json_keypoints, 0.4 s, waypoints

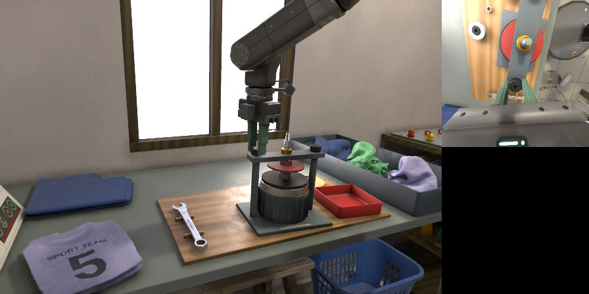R 584 193 212, 0 0 -100, -100 -7 0, 28. Base. Camera -19 618 423, 85 -45 -28, -47 -88 2
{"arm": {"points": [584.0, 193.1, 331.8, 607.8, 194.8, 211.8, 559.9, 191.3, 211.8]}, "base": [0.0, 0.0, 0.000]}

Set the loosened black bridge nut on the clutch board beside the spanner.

{"arm": {"points": [584.0, 194.3, 335.1, 589.7, 202.5, 215.1, 578.0, 185.8, 215.1]}, "base": [-0.1, 0.0, 0.000]}
